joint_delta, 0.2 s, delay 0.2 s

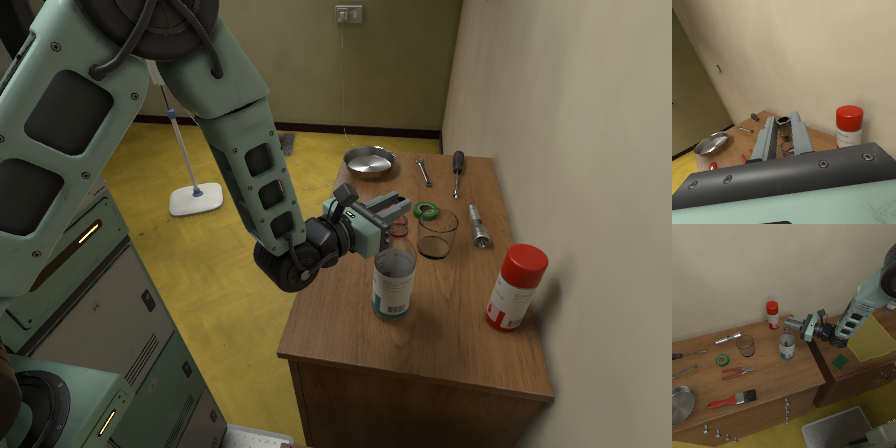R joints -57 42 -9 132 1 -81 6, 603 317 301, 66 75 -4, 75 -66 0, 20. Torso joints 885. Camera 607 -199 679, -16 75 -64, 98 19 -3

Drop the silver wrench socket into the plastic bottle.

R503518502494500489501494
